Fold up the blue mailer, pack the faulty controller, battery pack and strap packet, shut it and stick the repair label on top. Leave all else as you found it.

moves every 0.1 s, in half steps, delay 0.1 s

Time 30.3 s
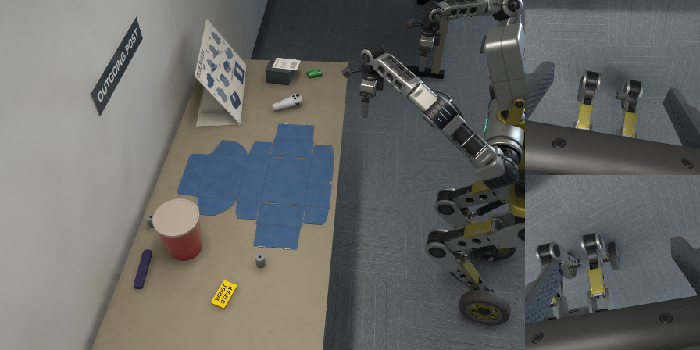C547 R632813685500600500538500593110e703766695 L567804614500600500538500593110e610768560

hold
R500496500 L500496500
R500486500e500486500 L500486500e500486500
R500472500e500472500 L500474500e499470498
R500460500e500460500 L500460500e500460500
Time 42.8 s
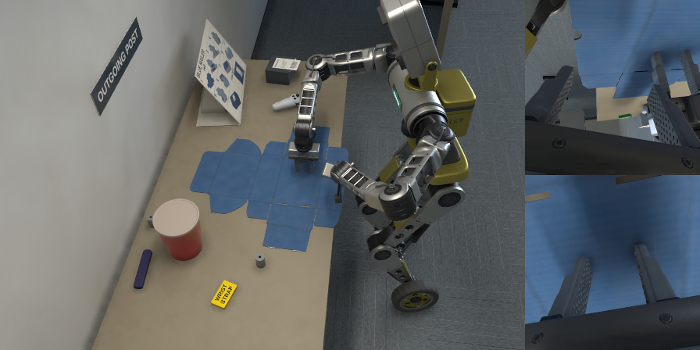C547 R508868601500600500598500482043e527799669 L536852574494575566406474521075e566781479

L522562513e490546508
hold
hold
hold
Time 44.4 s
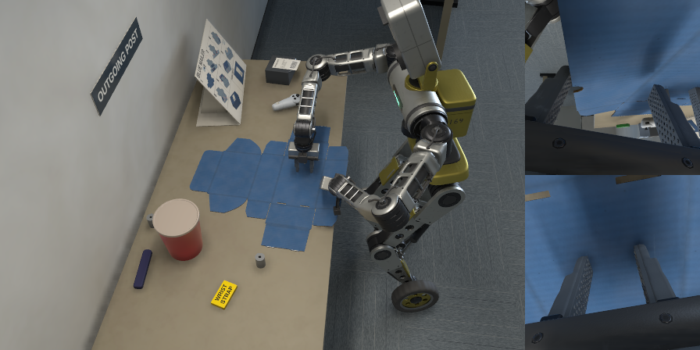C547 R508868601500600500598500482043e527799669 L533863576497574567406476523076e562788482

L466448507506498498500
L461448509505498496483
L459454510504498494500
R510518498 L461464509503498492479
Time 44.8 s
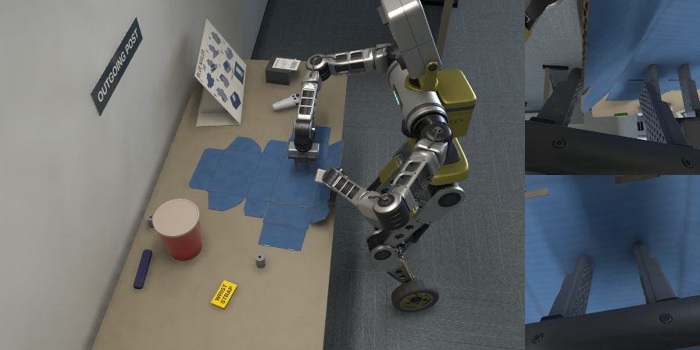C547 R507868601500600500598500482043e527799669 L527853577501573569405480523057e561786482

L464472508503498490500
L466480507502498488486
L474494504502500488500
L482508503503500490495
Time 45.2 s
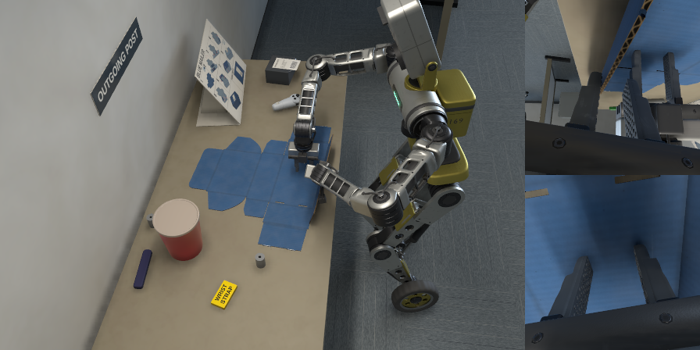C547 R507868601500600500598500482043e527799669 L521849579507571570403487523023e558787485

L497520503501498493500
L508522503500498496500
L508516503
L501506502499500498500
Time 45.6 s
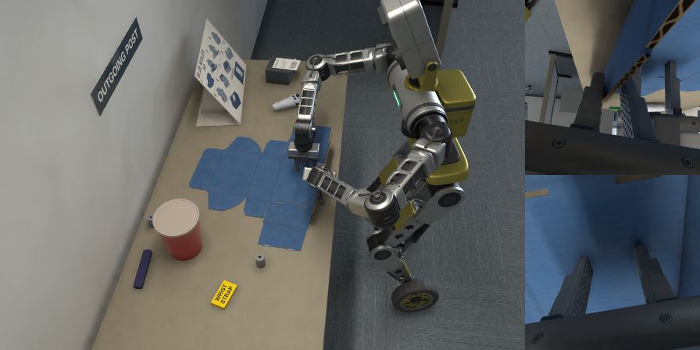C547 R507868601499600500598501482043e527799669 L522852579510571570403491522018e557789486

L498502501
L497500499500500500482
hold
L498502501
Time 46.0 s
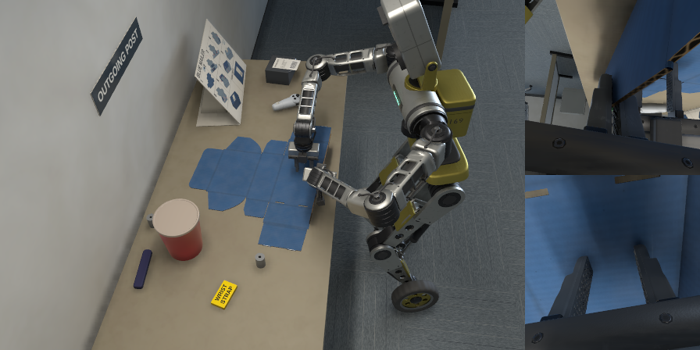C547 R508868601500600500598500482043e527799669 L522852579510571570403491524003e556789486

hold
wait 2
R507488519
R506460536499500498460 L498502501500496496500
R492440544496498501460 L497502503497492486500
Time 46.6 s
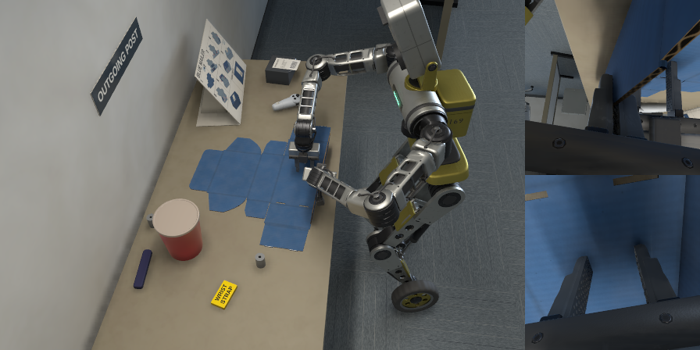C547 R509866603500600500598500483038e528797673 L522852580510571570403491523003e556789486

R482446546494496500477 L495502509494488474500
R465460548489494500500 L494502511494486468500
R451474550483490500500 L492504512496486467500
R445480550479488502500 L493504509496486467500e477498524
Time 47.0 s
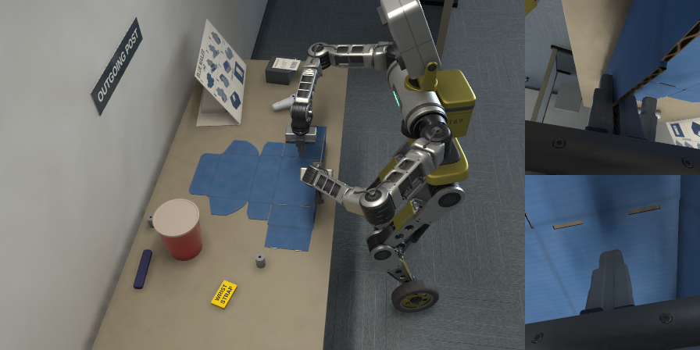C547 R502855614500600492599499488000e531793684 L520852582518570569402511515003e552789490

R443484553478486500500 L493506509496486467500
R442484553478486500500 L492506507496486469500
R441486552479488502500 L492508507498486468500
R443486551479488502500 L491508506500486468500
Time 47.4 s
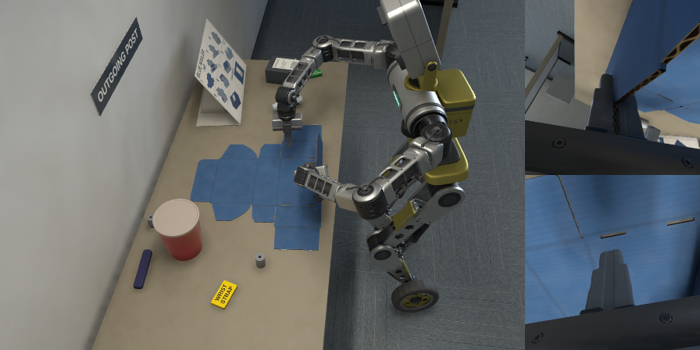C547 R491852624501598478600498496000e536793693 L519853583526567569405530507003e548790495

R443484551479488502500 L493506503502486467500
R441482552479488502500 L493502503507486469500
R445490550479488502500 L494498500513486469500
R460522540481492501500 L495496498517490472500
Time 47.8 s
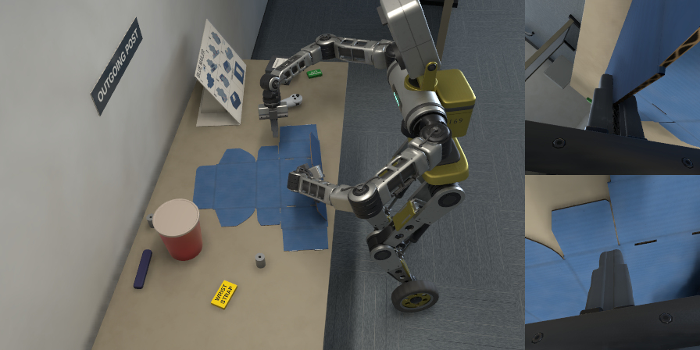C547 R479849635503593463600499505000e537794694 L517853584534558574414551500003e547795498

R477554529483498500500 L494494496517494478500
R485570521483500500500 L495496498513498489500
R487568520485502500500
R492544512491502499500
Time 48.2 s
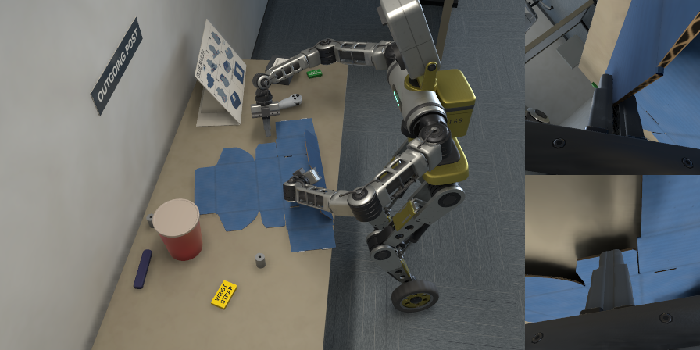C547 R473861642504586450600500507000e538802693 L516852583538548579421561501003e547798499

R498516505
hold
R500500500500500500500
hold
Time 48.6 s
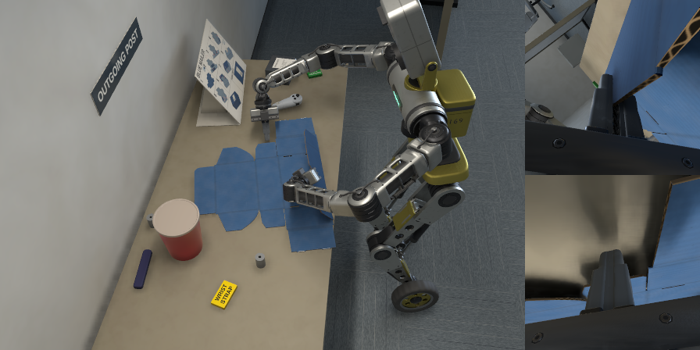C547 R473863642504586449600500506000e538803692 L516852583538548579421561501003e547798498

hold
R500508485498500501500 L507496501503498512500
R501516470496500501500 L513492501501496525500
R503514464 L517490500502496532500
R502504471 L515492500501496530500
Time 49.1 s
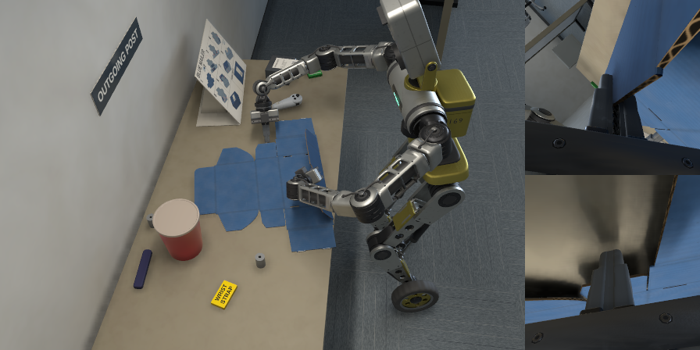C547 R473865637503585447600500506000e538805690 L518851583529554579412548499003e551795493

R501490480498500501500 L516496502497498529500
R501480487496500500500 L517500504494498528500e513470480
R502474484491500499500 L518502508490498530500e509470486
R502474478491500499500 L516506509488500530500e503468492
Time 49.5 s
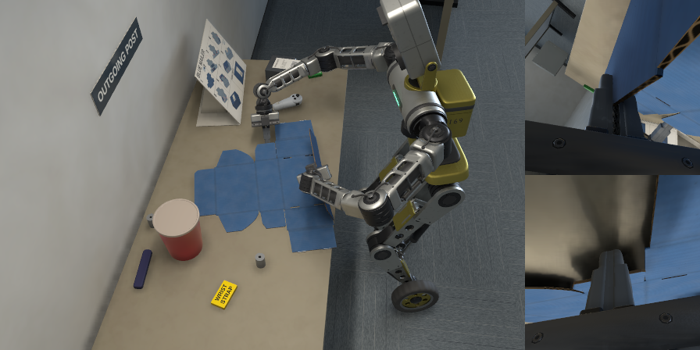C547 R473863634503584445600500506000e538804690 L521851583515562577405530495003e554789488

R502476471491500499500 L516506509488500529500
R501478465491500499500 L518508508488502529500
R502472456 L517506506490502530500
R502468450 L518506502493502526500
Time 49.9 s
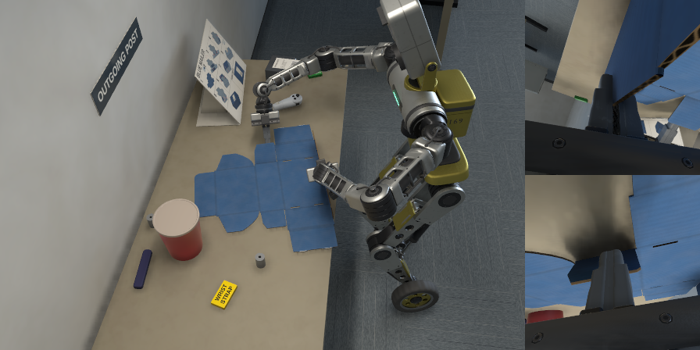C547 R474858628504580440600500506000e537804689 L524852585499569572401507492003e554781488

R502476441 L513504499495504515500
R503488432
R505504427
R504520429 L503504501497502499500
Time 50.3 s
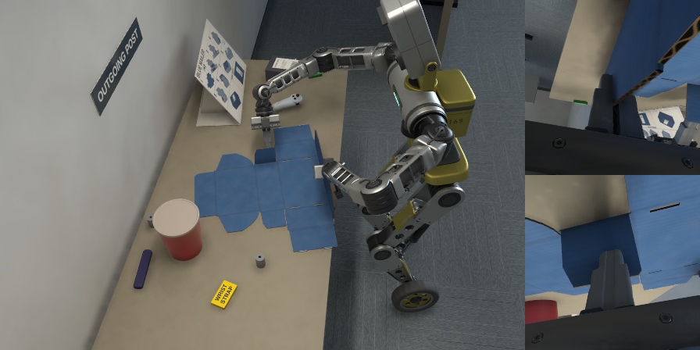C547 R475854613504580440600500506000e533803684 L526852585492570571400496492003e554778488

R504538440
R502548452
R502550467
R501544480
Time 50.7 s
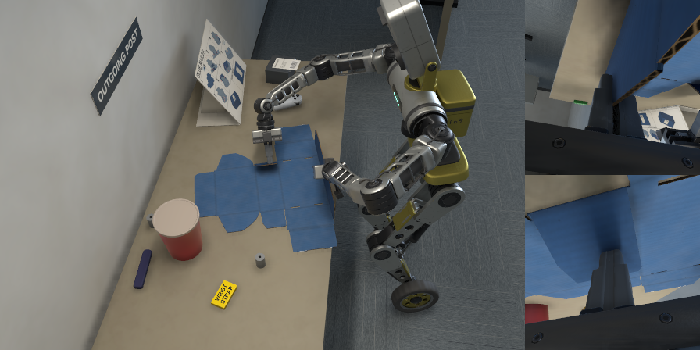C547 R475861603504580440600500506000e532807676 L526852585492570571400496492003e554777488

R501526491
R501504502
R504476531505492502500
R508446564513484506500e501456545
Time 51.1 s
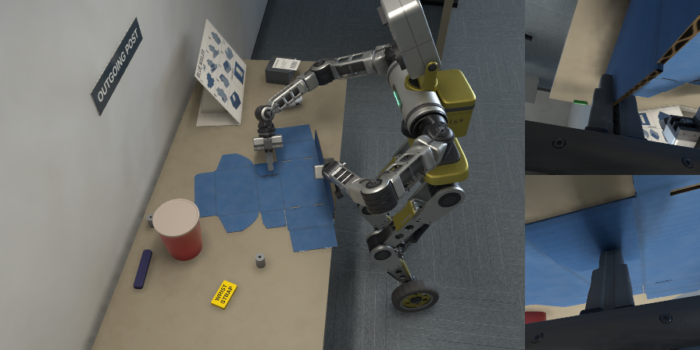C547 R476865602504580440600500507000e532807676 L526852585492570571400496492003e554777488

R512434579516480509500
R526446576516478507500
R544472568518474508500
R560492564521472509500
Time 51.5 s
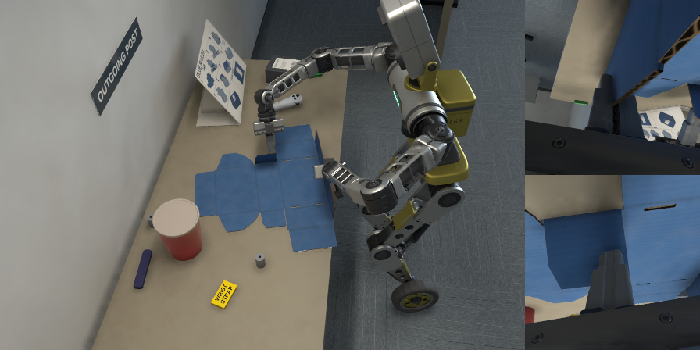C547 R480853617507587451597504522000e535798688 L526852585492570571400496492003e554778488

R570504562522470511500
R572506562522470511500
R575506558522470511500
R577510553521470509500
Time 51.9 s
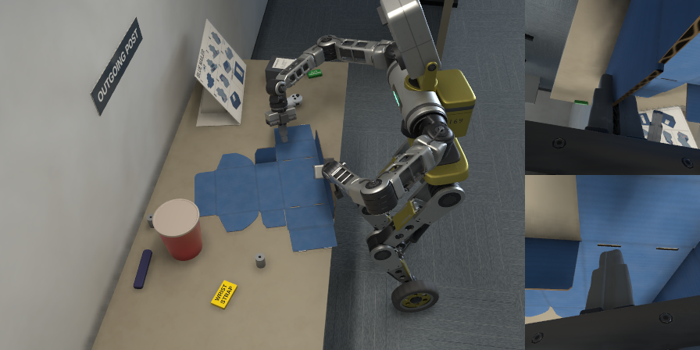C547 R494853631508594467590507543000e542795701 L526852585492570571400496493003e554778488

R579512548521470509500
R581514545521470509500
R583514540522472511500
R584516533523472510500
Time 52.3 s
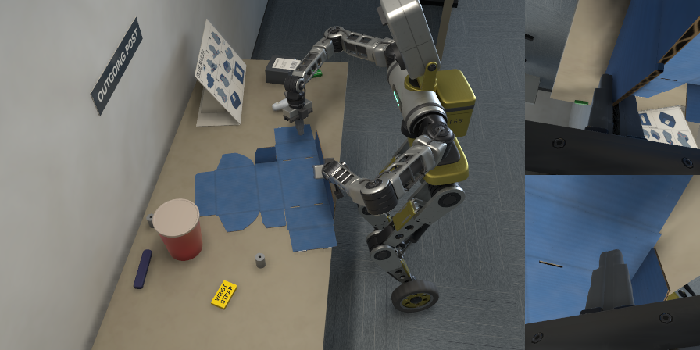C547 R513856642505599486576505565000e551793709 L526852585492570571400496493003e554778488

R586520511521472509500e513492510
R581524487518472508500e493502492
R542524460513478506500
R497522443505486502500
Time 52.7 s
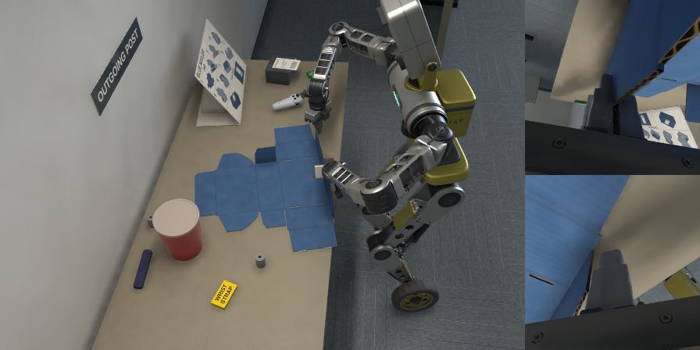C547 R528861640500600499562501579000e550794708 L526852586492570571400496493003e554778488

R455512451502482499500
R429502468500472500500
R424498466498464501500
R431498452500462500500
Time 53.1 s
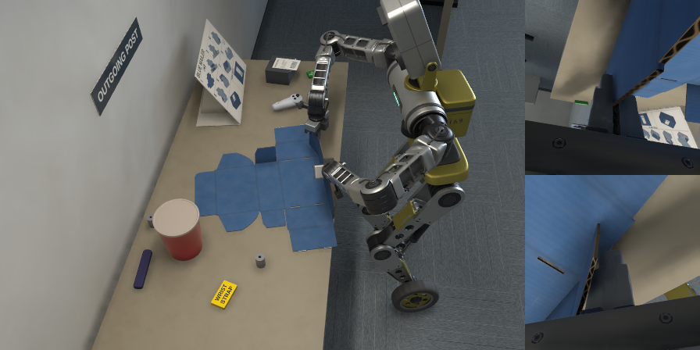C547 R516862631500600500546500589000e541795698 L526852586492570571400496492003e554778488

R450498440500462500500
R471498432500462500500
R493500428500462500500
R510500427500464500500
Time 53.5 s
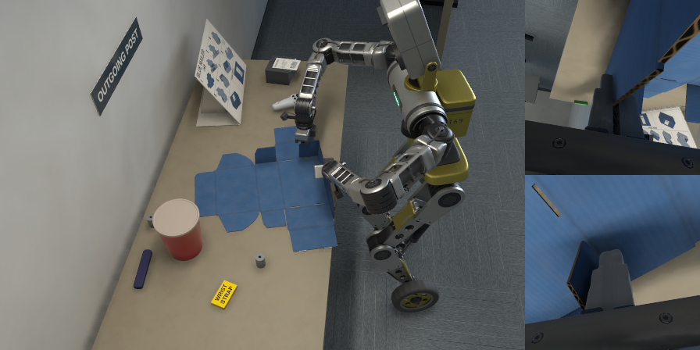C547 R509862620500600500523500597000e532796685 L526852586492570571400496492003e554777488

R526500440498468501500
R535500454498472501500
R542502466500478500500
R543502474500482500500
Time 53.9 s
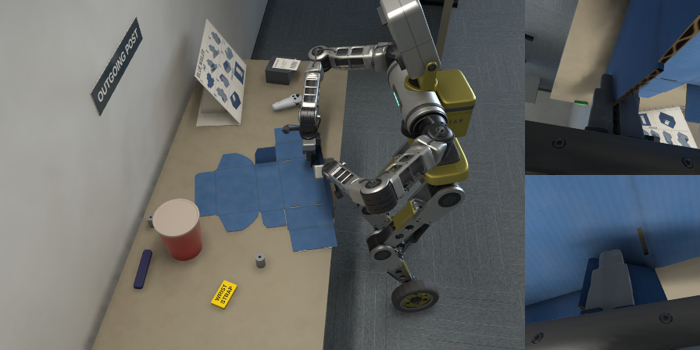C547 R515862608500600500500500600000e529797677 L526852585492570571400496492003e554778488

R529502486
R511494496
R501456497
R495414498500500500540
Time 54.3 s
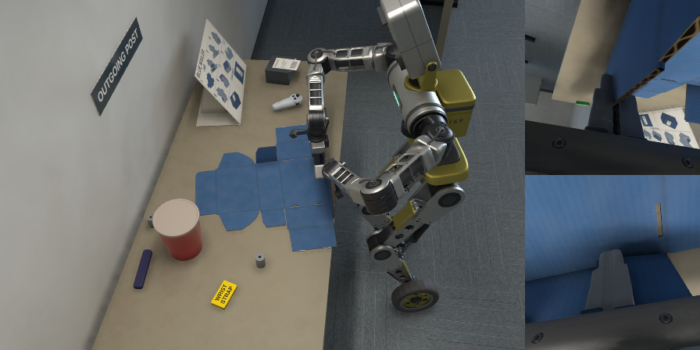C547 R520859605500600500494500600000e529796676 L527852586493570571400497494003e554778488

R490400506501500502540
R489416515500500506531
R488446524499500520500
R489472526498500529500
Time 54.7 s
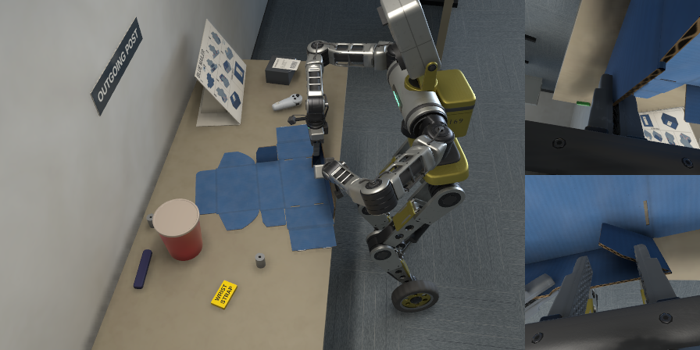C547 R518842607496600500494500600044e529787680 L527852586493570571400497494003e554778488

R492490518497500520500
hold
R498502501501500502500
hold
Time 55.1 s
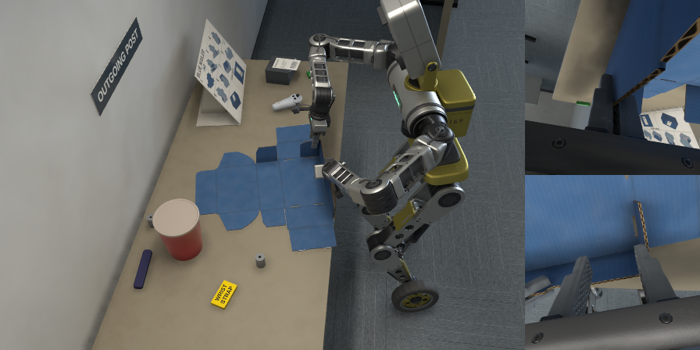C547 R517840610483599498494500600044e530786683 L527852586493570571400497494003e554778488

R500500500
hold
R497498510499500507500
R495494526498500522500
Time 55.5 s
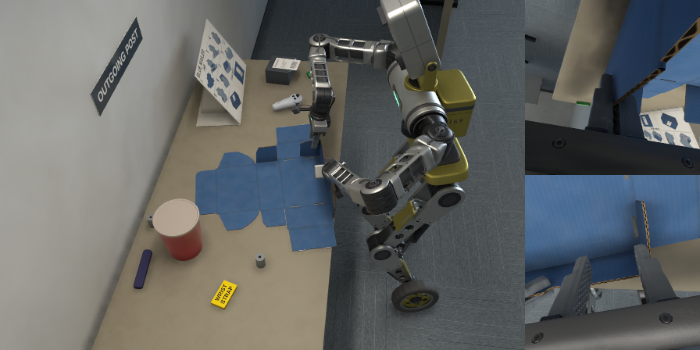C547 R517840611481598499494500600044e530785683 L527852586493570571400497494003e554778488

R490494534499500535500
R487496533498500538500
R478516526498500538500
R466548518499500535500
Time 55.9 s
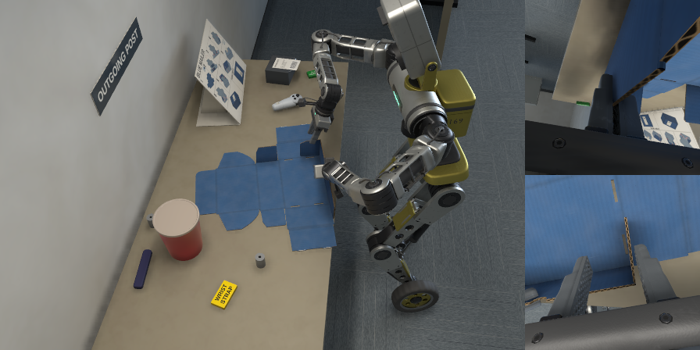C547 R514839617459591497494500600044e534786691 L527852586493570571400497494003e554778488

R454574510500500526500
R445586503499500513500e502538495
R447582497
R458564497
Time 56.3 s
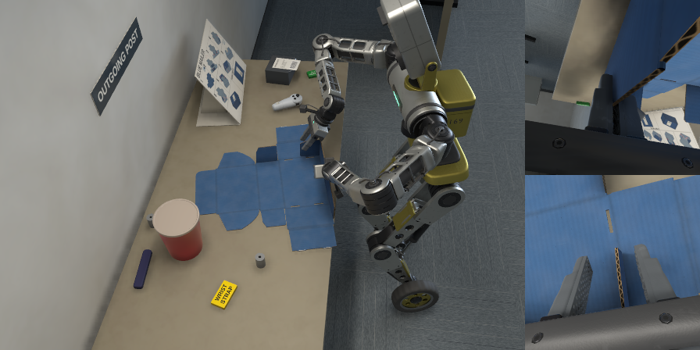C547 R503857618446584497494500600044e535794690 L527852586493570571400497494003e554778488

R475538497
R489516500
hold
hold
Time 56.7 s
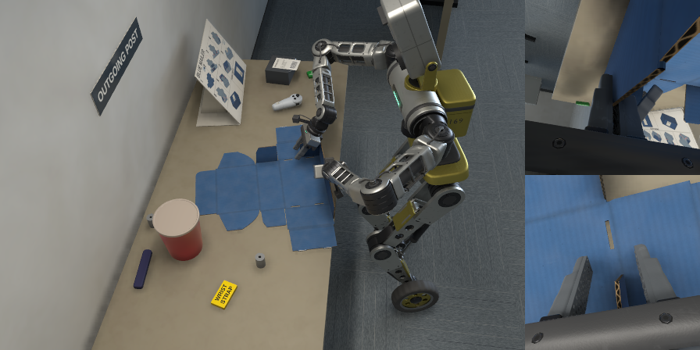C547 R500861618446584496493500600044e535796689 L527852586493570571400497493003e554778488

R498504501500500500460
R498504501500500500460
R496504501500500500460
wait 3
R498504501501502502487
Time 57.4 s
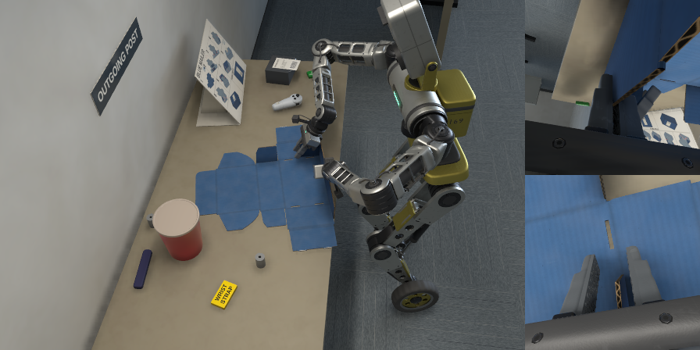C547 R500861618446584496493500600003e535796689 L527852586493570571400497493003e554778488

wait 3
L497504499
hold
hold
L497504499498500501513
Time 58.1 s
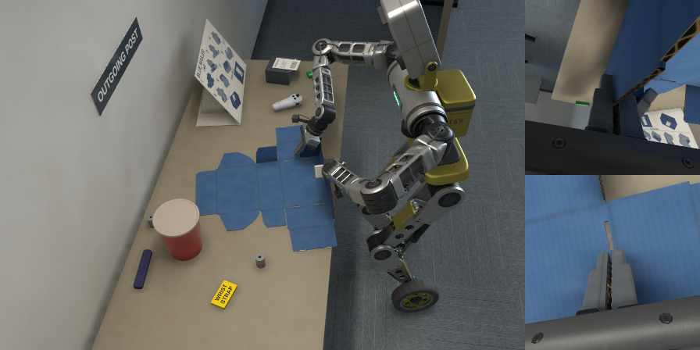C547 R500861618446584496493500600002e535796689 L527852586493570571400497493003e554778488

hold
hold
hold
L500482483
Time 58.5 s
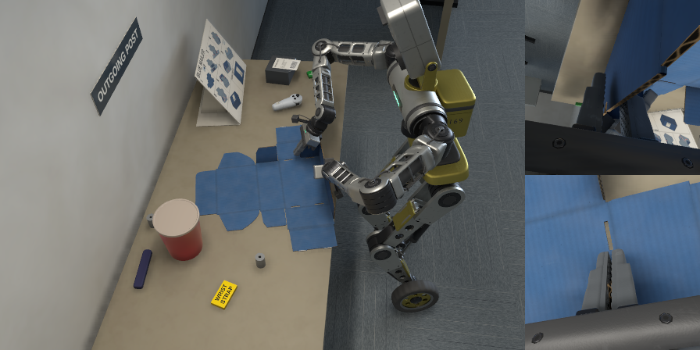C547 R500861618447584496493500600002e535796689 L527852585493571570400497493016e554778489

L502452452
L492436430500494494528
L474446429502482482500
L451462436503472471500
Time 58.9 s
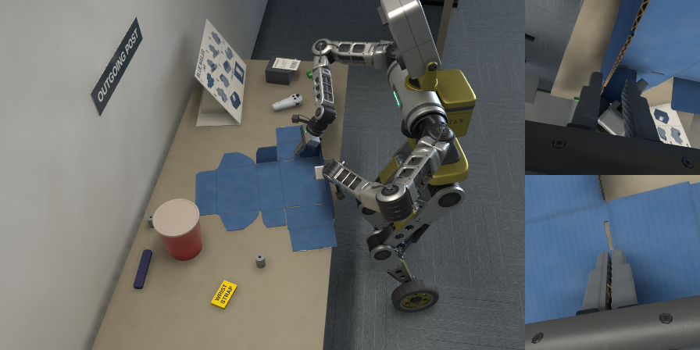C547 R500861618447584496493500600002e535796689 L523841571493571570401505484044e566776479

L432474439504464462500
R498504501499500503500 L422482440503460458500
R499504503494500502500 L419486442503458458500e485490510
R499504503490502502500 L418492446503458458500
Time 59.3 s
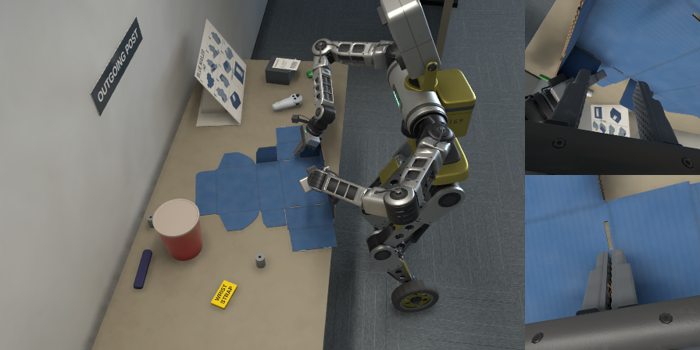C547 R500861618447584495494502600002e535796690 L507837559493571570416534458044e566776479

R499504503487500501500 L418500451501456459500
R499504503486500501500 L419510455498456458500
R499504503486500501500 L419518459496456458500
R498504501490500502500 L416526462494456459500
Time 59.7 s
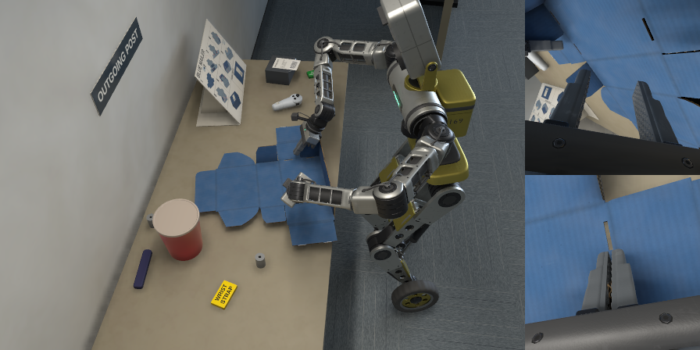C547 R500861619447584488494511599002e538796694 L490839549494574568448555435044e558776485

L416532462493456460500
L423538464493456462500
L432546465496458463500
L449558464497462467500
